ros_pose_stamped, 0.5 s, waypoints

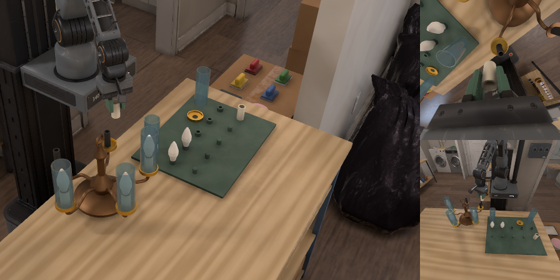R 355 -167 242, 1 1 -100, -50 -87 -1, 26. Base. Camera 1190 -1239 1259, -33 69 -64, 87 49 9
pose: {position: {x: 0.3550, y: -0.1668, z: 0.2424}, orientation: {x: -0.966, y: 0.257, z: -0.002, w: 0.005}}
gripper: {position: 0.0259}
base: {forward: 0.0000, left: 0.0000, turn_left: 0.000}

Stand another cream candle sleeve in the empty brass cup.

pose: {position: {x: 0.3390, y: -0.1926, z: 0.2058}, orientation: {x: -0.954, y: 0.299, z: -0.003, w: 0.000}}
gripper: {position: 0.0215}
